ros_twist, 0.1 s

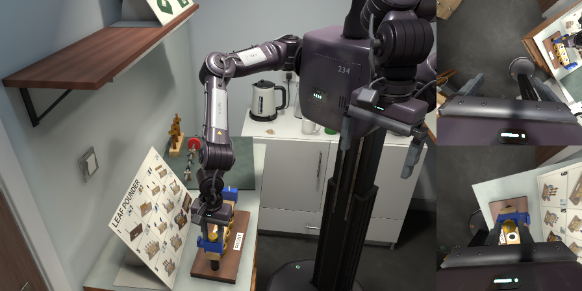R 554 -60 166, 0 -1 -100, 56 -83 1, 37. L 432 301 574, 0 0 -100, 0 -100 0, 110. Base. Camera 975 542 930, -52 -68 -52, -78 62 -4

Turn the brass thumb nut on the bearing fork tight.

right_twist: {linear: {x: 0.000, y: 0.000, z: 0.000}, angular: {x: 0.00, y: -0.01, z: 2.08}}
right_gripper: {position: 0.037}
left_twist: {linear: {x: 0.000, y: 0.000, z: 0.000}, angular: {x: 0.00, y: 0.00, z: 0.00}}
left_gripper: {position: 0.110}
cmd_vel: {linear: {x: 0.000, y: 0.000}, angular: {z: 0.00}}
